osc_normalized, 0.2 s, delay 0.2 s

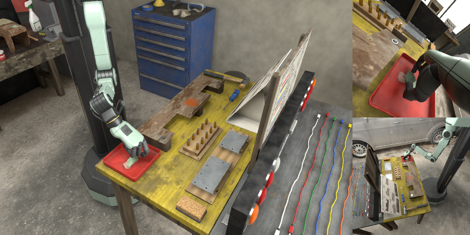R 563 -114 827, -1 1 -100, 94 35 0, 20, tips 23 29 129, 23 82 130, 8 53 77, -13 51 67. Base. Camera 1271 -412 1628, -63 46 -63, 59 80 -1

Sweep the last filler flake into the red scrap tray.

[0.000, 0.001, -0.006, 0.000, 0.000, 0.000, 0.92, 0.000, 0.000, 0.000, 0.000, 0.000, 0.000, 0.000, 0.000, 0.000, 0.000, 0.000, 0.000, 0.000, 0.000, 0.000]
